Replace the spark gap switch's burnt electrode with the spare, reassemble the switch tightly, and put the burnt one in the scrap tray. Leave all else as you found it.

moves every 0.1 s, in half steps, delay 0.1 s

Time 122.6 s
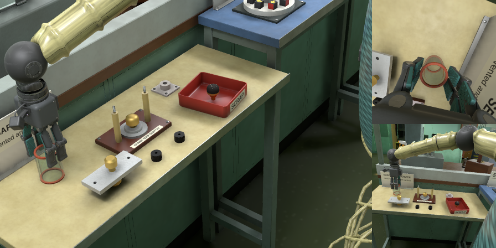C535 R413714523500600500422500563055e511618580

hold
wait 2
R500494500
R500488500
R506472504
R513454510
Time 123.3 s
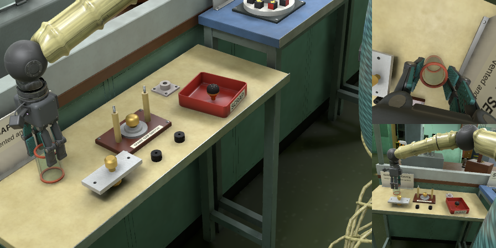C535 R413713523500600500422500563055e512616582

R524438521e516440534
R539432531
R552426541
R559426547
R562430550
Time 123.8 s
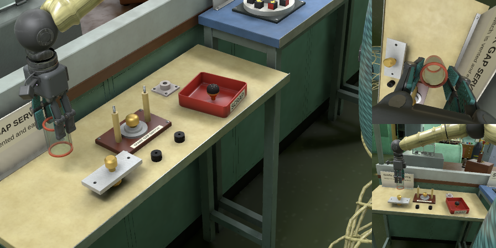C535 R423695531499600500422499563055e519596597

R562436550
R562452550
R564468549e544450560
R562484550
R562494550
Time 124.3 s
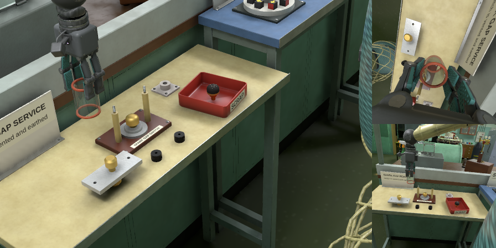C535 R438683543499600500422499563055e529583612

R563500552
R560502551
R553510545
R545522535
R529540523
